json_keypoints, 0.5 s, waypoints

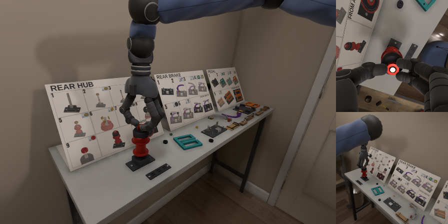R 822 -289 147, -2 3 -100, -100 4 2, 16, tips 0 -21 158, 15 18 159, -15 19 160. Base. Camera 548 162 421, 34 -86 -38, -92 -39 7
{"arm": {"points": [824.8, -292.1, 267.3, 840.1, -289.3, 147.0, 803.7, -288.0, 147.9], "thumb": [0.0, -20.6, 157.9], "index": [15.2, 17.5, 159.5], "middle": [-15.2, 19.3, 160.2]}, "base": [0.0, 0.0, 0.000]}

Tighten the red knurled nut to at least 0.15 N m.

{"arm": {"points": [820.4, -294.3, 265.8, 826.5, -298.7, 145.5, 814.9, -280.0, 146.2], "thumb": [0.0, -13.1, 154.3], "index": [15.2, 11.6, 156.6], "middle": [-15.2, 10.4, 156.0]}}
